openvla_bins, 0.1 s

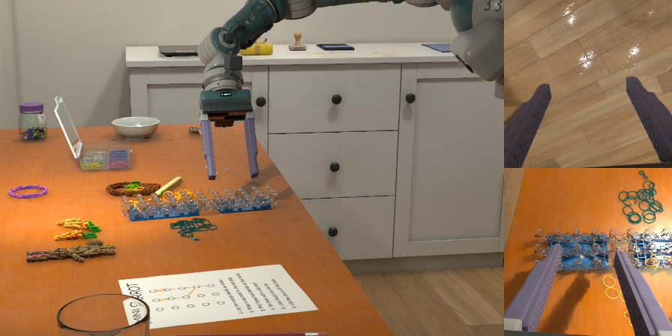R -31 4 1341, 11 91 -40, -98 5 -17, 56. L 491 105 1017, -6 97 24, 25 -22 94, 80. Camera 396, 0 -97 -25

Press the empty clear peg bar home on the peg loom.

121 129 127 129 142 131 75 128 128 128 128 128 128 255
